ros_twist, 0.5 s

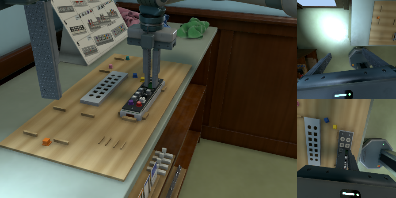R 499 -293 59, 0 0 -100, -99 15 0, 12. L 540 260 283, 0 0 -100, 0 -100 0, 128. Base. Camera 358 489 459, 16 -85 -50, -98 -19 1

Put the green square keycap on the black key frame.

right_twist: {linear: {x: 0.000, y: -0.001, z: -0.015}, angular: {x: 0.00, y: 0.00, z: 0.00}}
right_gripper: {position: 0.007}
left_twist: {linear: {x: 0.000, y: 0.000, z: 0.000}, angular: {x: 0.00, y: 0.00, z: 0.00}}
left_gripper: {position: 0.128}
cmd_vel: {linear: {x: 0.000, y: 0.000}, angular: {z: 0.000}}
